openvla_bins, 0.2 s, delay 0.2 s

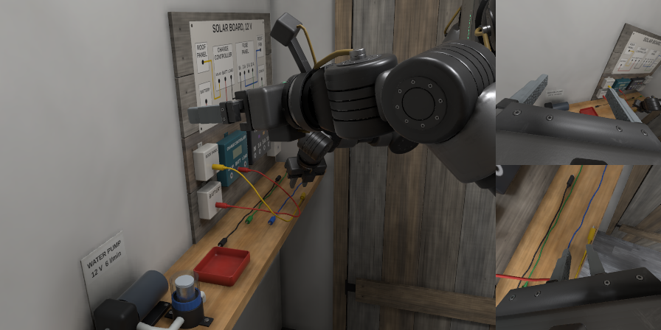R 157 57 1321, -12 55 83, 97 -10 20, 29. L -22 -79 584, -68 -4 73, 72 -25 65, 110. Base. Camera 553, -6 -95 -31

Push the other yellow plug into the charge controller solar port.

131 131 133 128 135 130 67 128 128 128 128 128 128 255 128 128 128
